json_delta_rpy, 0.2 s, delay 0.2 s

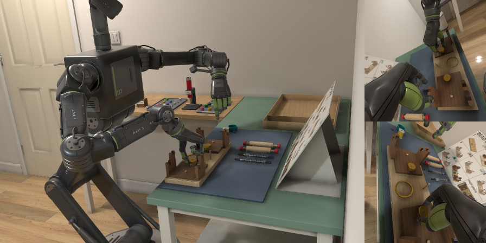R 418 -107 57, 0 1 -100, 64 77 1, 13, tips 15 27 125, 15 64 126, 7 45 69, -10 42 62, -21 41 56. L 445 102 163, 0 0 -100, -35 94 0, 19, tips 15 -23 124, 15 -71 126, 6 -43 74, -10 -40 66, -22 -39 60. Base. Camera 927 -1215 608, -41 85 -31, 91 41 -9

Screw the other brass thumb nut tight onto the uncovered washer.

{"right": {"grip": 0.19, "thumb": {"thumb_x": -10.9, "thumb_y": 2.2, "thumb_z": 0.0}, "index": {"index_x": 10.6, "index_y": -2.1, "index_z": 0.0}}}
